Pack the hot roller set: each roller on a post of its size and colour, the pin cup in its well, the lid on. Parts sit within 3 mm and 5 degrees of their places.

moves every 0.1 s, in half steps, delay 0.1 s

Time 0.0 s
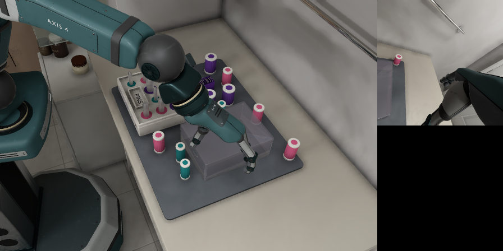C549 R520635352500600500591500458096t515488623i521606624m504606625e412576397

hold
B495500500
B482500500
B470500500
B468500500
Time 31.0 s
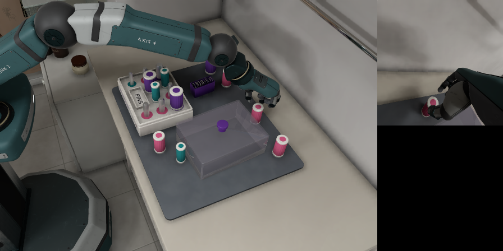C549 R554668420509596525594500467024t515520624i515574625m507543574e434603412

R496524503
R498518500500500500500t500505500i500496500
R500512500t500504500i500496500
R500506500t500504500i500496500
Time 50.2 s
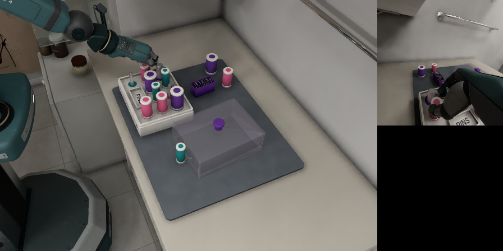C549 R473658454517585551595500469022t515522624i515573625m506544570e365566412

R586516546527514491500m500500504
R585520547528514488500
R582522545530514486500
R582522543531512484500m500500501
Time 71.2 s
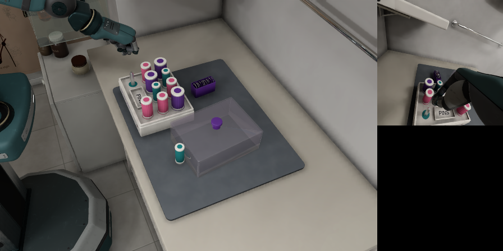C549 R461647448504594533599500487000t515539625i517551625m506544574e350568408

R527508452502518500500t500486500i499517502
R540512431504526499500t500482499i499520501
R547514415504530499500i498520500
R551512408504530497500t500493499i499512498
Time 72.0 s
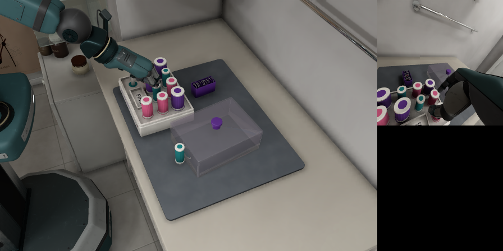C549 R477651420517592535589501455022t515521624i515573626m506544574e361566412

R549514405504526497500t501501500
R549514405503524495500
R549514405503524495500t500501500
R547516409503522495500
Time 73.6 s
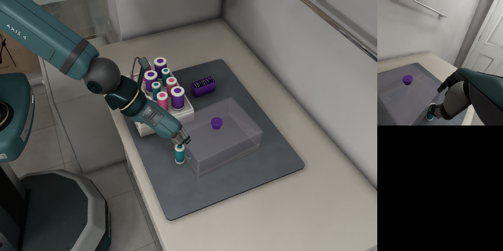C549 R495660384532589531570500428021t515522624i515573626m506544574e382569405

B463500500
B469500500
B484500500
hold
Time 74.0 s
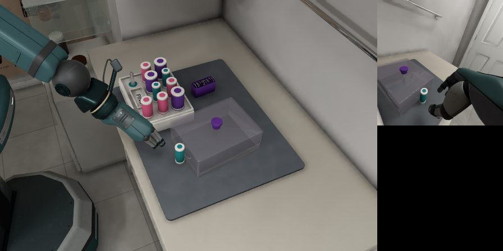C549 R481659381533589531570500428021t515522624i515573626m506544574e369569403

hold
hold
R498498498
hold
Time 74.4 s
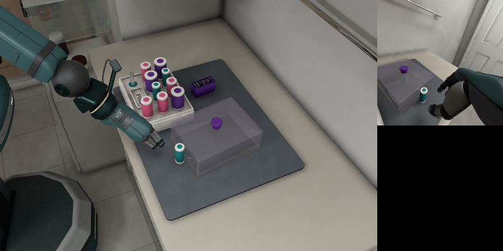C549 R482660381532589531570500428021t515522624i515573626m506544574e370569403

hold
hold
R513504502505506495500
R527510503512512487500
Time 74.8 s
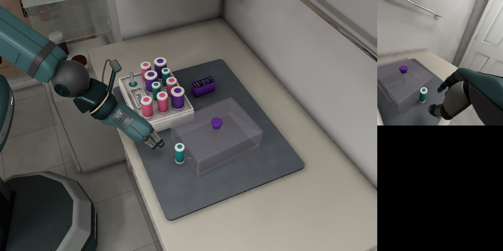C549 R483660382534588532568500427021t515522624i515573626m506544574e371569403

R540516504515516481500
R544518506518516478500
R544518508520516476500
R538518507518514476500
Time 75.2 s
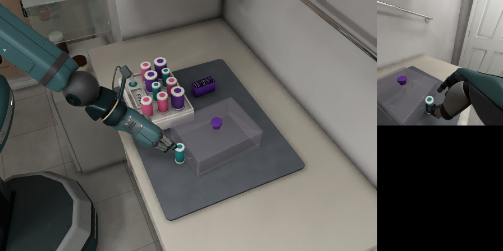C549 R493663383551577538559500419021t515522624i515573626m506544574e378572402

R525522503511510482500
R513522502506506491500
R506516501503502495500
R502508500
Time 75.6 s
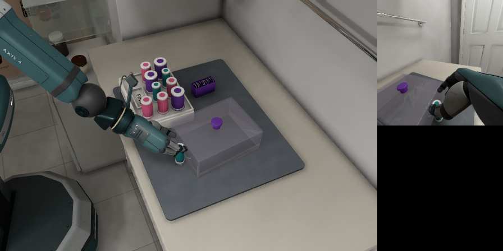C549 R497667384560570539555500416021t515522624i515573626m506544574e384574401

R500504498
R500502498
R500502500
hold
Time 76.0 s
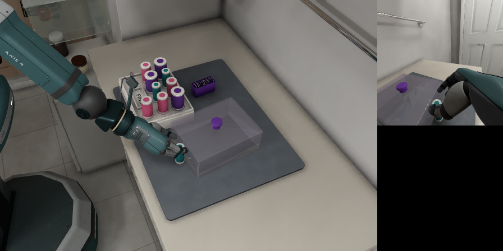C549 R498668384560569539555500416021t515522624i515573626m506544574e384575401

hold
R500512502
R499526504t500504501i499495500
R498526502
R500520500t500504500i500494500
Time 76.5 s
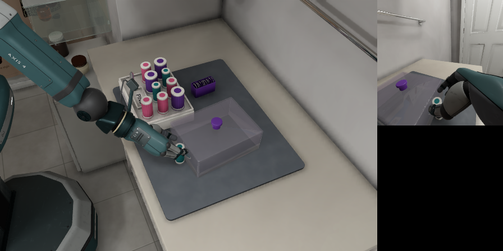C549 R497670384560569540555500417020t515523624i515572626m506544574e386576400

R500512500t500506500i500494500
Rt500506500i501494500
Rt500505500i501494500
R500496500t500502499i500496499
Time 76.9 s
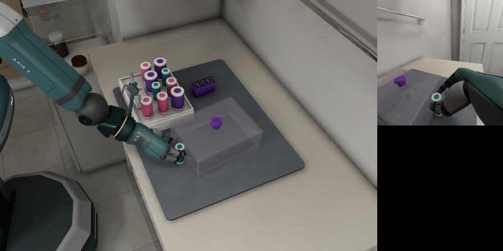C549 R497673384560569540555500417011t515529625i515565626m506544574e388577400

R500474500t501506498i501492497m500500499
R500444500t501510497i501488496m500500497
R500418500t501512497
R498402502m500500497
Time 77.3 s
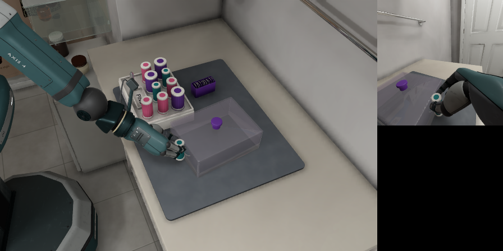C549 R497665384560569540555500417010t515529625i515563625m506544572e381573401

R492396514500498500500i502489497m500500497
R483402530500496500500m500500497
R471422550500492500500
R461446571500488500500m500500497
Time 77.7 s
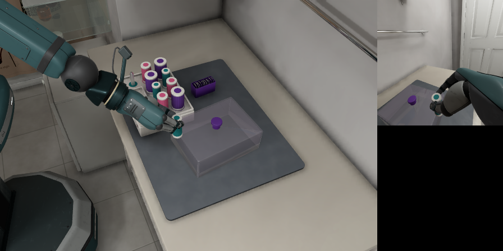C549 R495646387560569541556500417010t515529625i515563626m506544569e370569404

R453472585500484500500
R449496592500482500500
R449508594500482500500m500500497
R449510594502480500500
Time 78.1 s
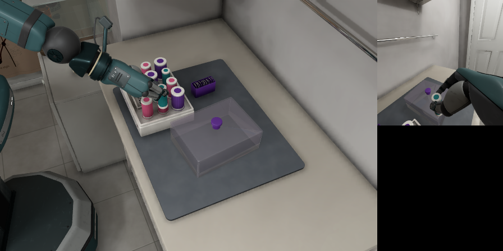C549 R484639407554569547566499425010t515529625i516563626m506544566e354566409

R449512594502480502500
R447512596500478502500t502511497m500501498
R447512596500476500500
R449512596500476500500
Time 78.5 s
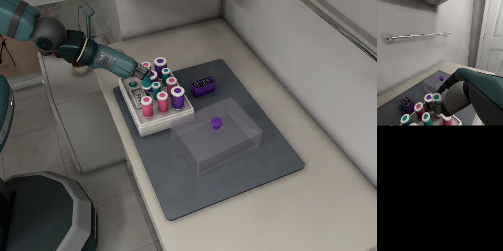C549 R472641426546569555577500436010t515529625i516563626m506545563e345566409

R451512593502476502500
R454514586502478502500
R469518561500484500500
R484520534500492500500
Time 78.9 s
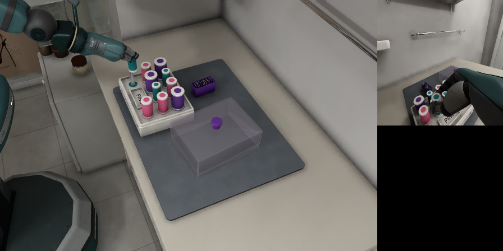C549 R462644444537569562586500449010t516529624i516563626m506545563e342567407

R493516516
R498508509502498500500
hold
R500502502
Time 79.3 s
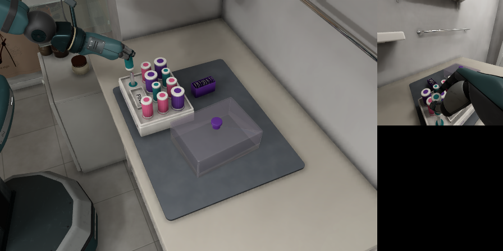C549 R460646447536569563587500451010t516529624i516563626m506545563e343566408

hold
hold
R500518502
R502538502
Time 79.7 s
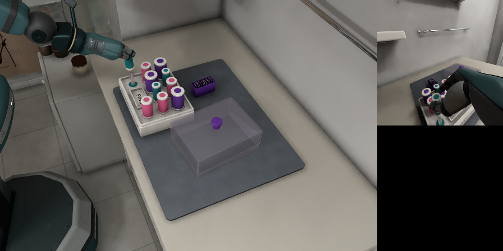C549 R460647447536569563587500451010t516529624i516563626m506545563e343566408

R502554502
R500558502
R500550500
R500538500t501508498i501492498
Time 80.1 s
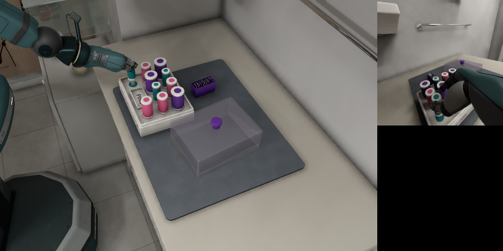C549 R461660448535569563587500451010t516529624i516563626m506545563e353566410

R500520500t500503499i500497499
R500508498t500499500i500501500
R500502498t500497500i500503500
Rt500495500i500504500
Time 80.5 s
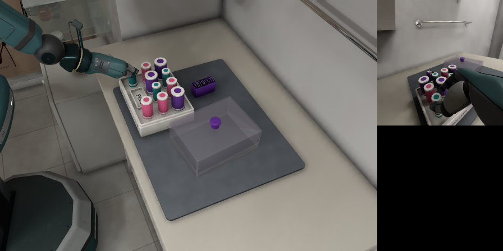C549 R461663448536569563587500451013t515527625i515565626m506545563e356567411

hold
Rt500498500i500503500m500499503
Ri500501500m500499507
Rt500501500m500498507
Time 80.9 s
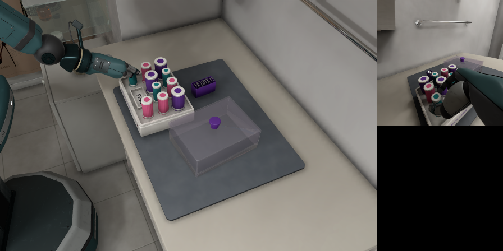C549 R461663448536569563587500451018t515524625i515569626m506544566e356567411

Rm500498505
R502488500498500500500m500499504
R508464498496498503500
R525452493491498506500t500490500i500510500
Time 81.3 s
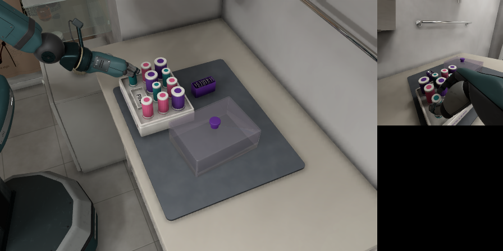C549 R461659448535570563587500451016t515525624i515569626m506542572e353566410

R554460483480494510500t500478500i500522500m500501502
R577474477472490514500
R586484473471488516500m500501502
R590486470472488514500
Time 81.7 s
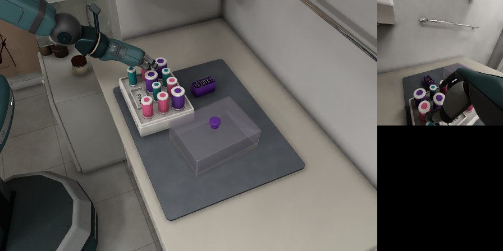C549 R476653443523583550590500457047t515504625i515590626m506543574e361567411

R594486469472484512500
R595496477475482509500
R595516498481484506500
R589536519488486502500
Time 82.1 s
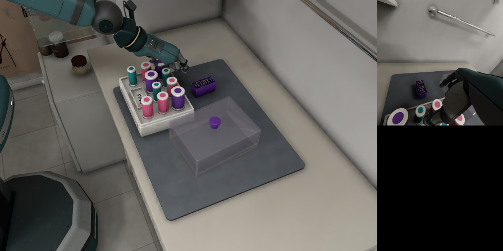C549 R494652439512592537595501468050t516503624i515591626m506543574e375571413

R577552538494490499500
R566560546500492498500
R561562549500494498500
R548554539502496498500
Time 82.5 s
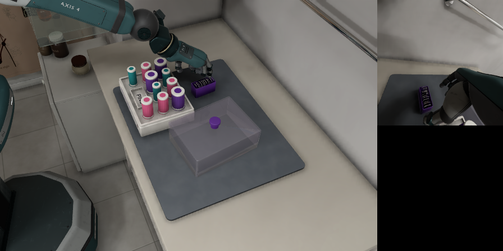C549 R510664447507594533597501475050t516503624i515591626m506544574e395581417

R525542524502498498500
R508526511
R503512504
R500506502
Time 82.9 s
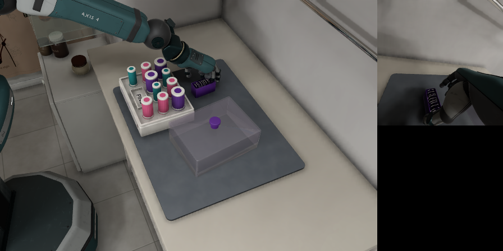C549 R515672451507594534597500477050t516503624i515591626m506544574e404588420

hold
R500502500
hold
hold
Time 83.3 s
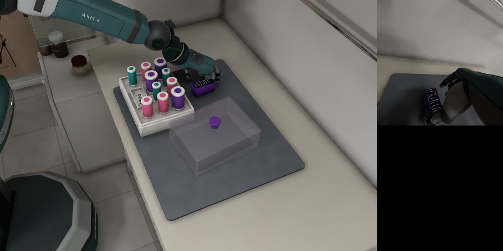C549 R515673451508594534597500477050t516503624i515591626m506544574e404588420

hold
R500518500
R502536500t500506500i500496500
R502538500t500512500i500490500
R500532500i500490500
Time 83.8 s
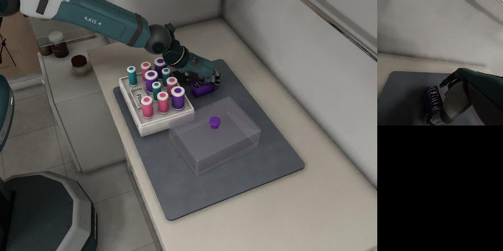C549 R516677451508594534597500477048t516504625i515590626m506544574e405589421

R500520500t500511500i500490500
Rt500510500i500490500
R500502500494494501500t499500500i500498500m500500499
R500500502490488502500t499501499i500497499m500500497
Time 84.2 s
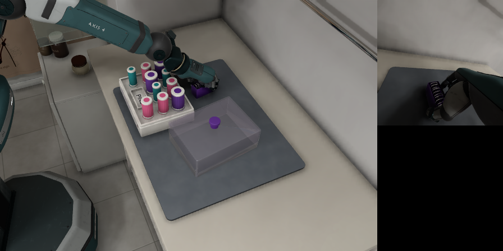C549 R516681451508594534597500477029t516517625i515578626m506544574e407591421

R503500504486484503500t500504499i501495499
R503498504484480501500t501511498i501489498m500500497
R500498502482478501500i501490499m500500497
R500498502482478501500t500510499i500491499m500500497
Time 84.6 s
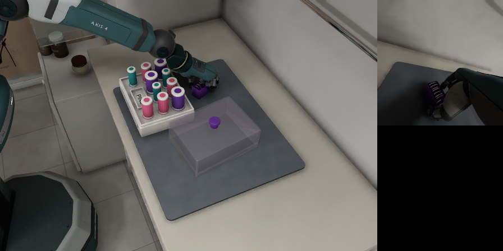C549 R516682451503597525599500489024t516520624i516573625m506544571e408592422

R501498504482476500500m500500497
R501498506480474500500t499503500i500497500m500500497
R499500506480472500500t500501500i500498500m500500497
R499500504479472498500i500498500m500500499
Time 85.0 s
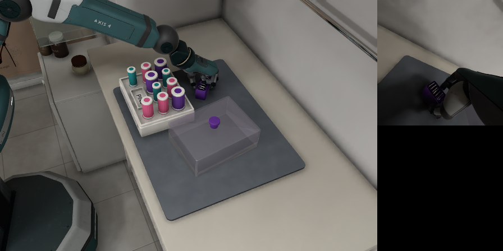C549 R516681452499600509599500510019t515523624i515570625m506544567e409594423

R499500504481470496500
R499500504480470494500t500503500i501496500m500500501
R499500504480470494500i501497500m500500502
R497500505480472494500t499502500m500500502
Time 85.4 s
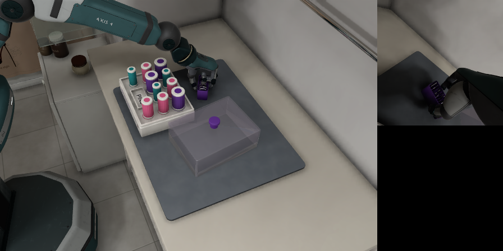C549 R516681452503600493595500532020t516522624i515570626m506544567e409594424

R497502505482472491500t499501500i500498500m500500503
R497502505482472491500
R496502503482474491500i500499500m500500502
R498502502484476491500t499501500i500499499m500500502
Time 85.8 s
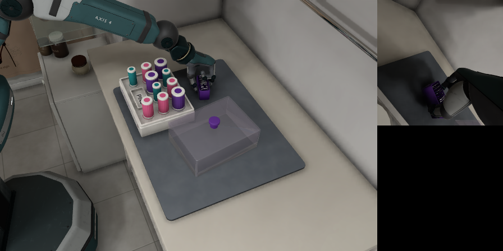C549 R516681452512597480586500552020t516522624i515571626m506543570e408593424

R498500502486478489500m500500502
R496500503488480490500
R496500503488484490500m500500501
R498500502492488491500t500501500i500499500
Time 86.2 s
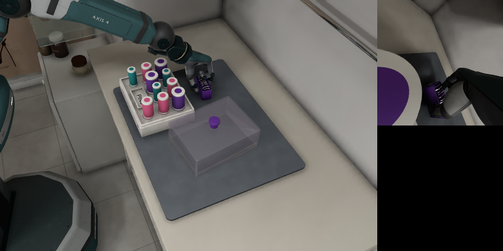C549 R515681452523593473576500565020t515522625i515571625m506543572e407592425

R500496500500498498500t501500500
R500494498507510507500t500499500i500501500
R502490498513518512500t500496500i500504500
R504486499517524513500
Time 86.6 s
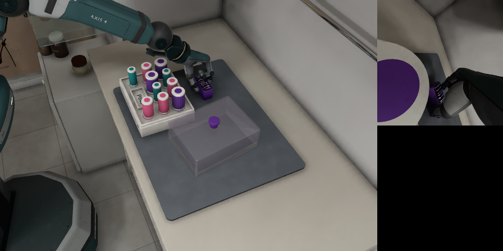C549 R515681452522594474577500563021t515521625i515571625m506543572e407592424

R504482497517526513500
R504480497516526511500m500500501
R504478497518526509500i500501500m500500502
R502480498516524507500
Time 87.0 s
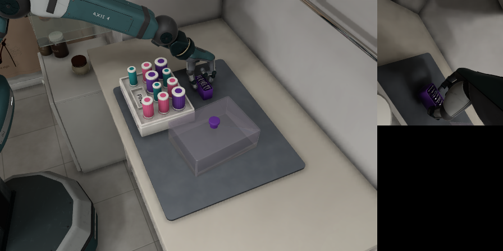C549 R516677452509598483588500547026t515518625i515575625m506543573e408592424

R502486498509516504500
R502494498505508503500
R502498498502504502500
R500498498502502500500
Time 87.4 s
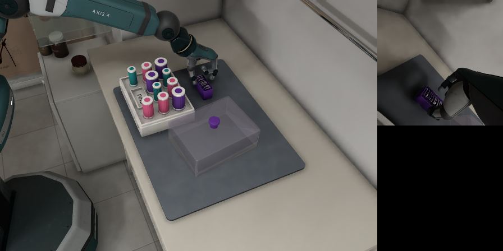C549 R516674452504599490593500538027t515518625i515576625m506543574e408592423

R500496500502502500500
hold
R500500500
hold
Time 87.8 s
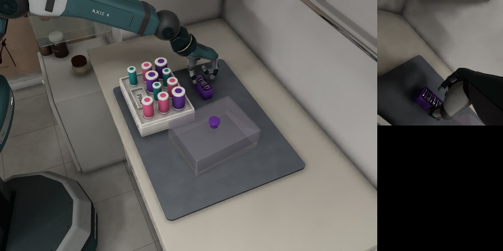C549 R516674452504599491593500536027t515518625i515576625m506543574e407592423

hold
R499508496
R498518492t500506500i500495500
R499520494
R500514498
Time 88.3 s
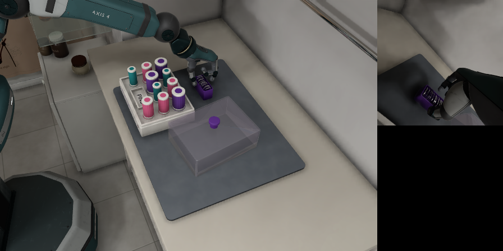C549 R516676451504599490593500536023t515521625i515573625m506543574e408592423

R500508500t500505500i500495500
R500504500t500504500
R500502500t500500499i500499500
R500498500t500504499i500497499
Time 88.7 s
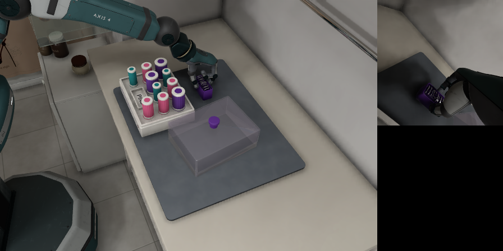C549 R516678451504599490593500536017t515525625i515570626m506543574e408593423

R500476498t501508498i501492498m500500497
R497446496500500500500t501511498i501490498
R489420486500502500500m500500497
R480410473500504502500i501490498m500500497
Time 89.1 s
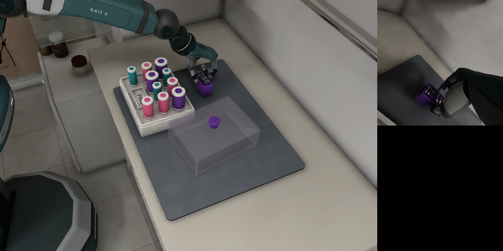C549 R515670450504599490593500536016t515526624i515569625m507543571e406591423

R468412459500506502500m500500497
R457422449500508500500m500500497
R448434441500508500500m500500497
R437448441500508500500
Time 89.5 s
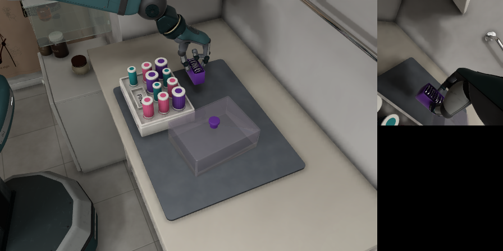C549 R505650439504599490595500531016t515526624i515569625m507543567e392579417

R421466452500506502500m500500497
R408480467
R400494481
R398504491500498502500t500510498m500501498
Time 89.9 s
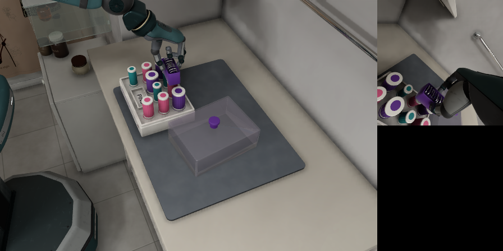C549 R486645432503599490596500528016t515526624i515569625m507543564e373570413

R402508497
R408510500500496502500
R437512500
R470514502
